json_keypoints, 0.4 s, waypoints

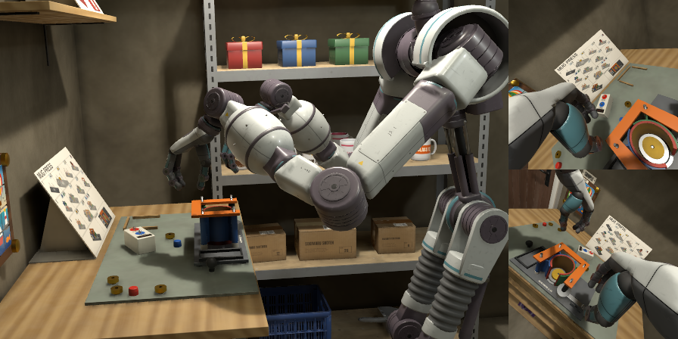R 547 -231 220, 1 -1 -100, 99 17 0, 40, tips 21 28 153, 34 88 155, 9 88 155. L 713 -28 221, 0 1 -100, -94 34 0, 40, tips 21 -28 153, 33 -88 154, 9 -88 154. Base. Camera 656 1652 623, -7 -97 -22, -100 8 -3
{"right": {"points": [546.6, -229.4, 340.2, 517.9, -235.7, 220.1, 576.7, -225.5, 220.4], "thumb": [21.3, 27.7, 153.1], "index": [34.0, 87.9, 154.6], "middle": [9.4, 87.7, 154.5]}, "left": {"points": [712.3, -29.6, 341.3, 684.4, -18.3, 221.3, 740.6, -38.5, 221.2], "thumb": [21.0, -28.0, 152.9], "index": [33.4, -88.0, 154.2], "middle": [9.4, -88.1, 154.4]}, "base": [0.0, 0.0, 0.000]}

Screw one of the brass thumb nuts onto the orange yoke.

{"right": {"points": [700.0, -199.9, 303.4, 673.7, -212.1, 183.1, 728.8, -188.6, 183.6], "thumb": [21.4, 27.5, 153.1], "index": [33.9, 87.7, 154.8], "middle": [9.3, 87.9, 154.6]}, "left": {"points": [715.0, -8.8, 339.5, 689.3, 4.4, 219.3, 743.4, -21.6, 219.8], "thumb": [21.2, -27.7, 152.8], "index": [33.4, -88.2, 154.2], "middle": [9.3, -88.3, 154.4]}, "base": [0.1, 0.1, 0.000]}
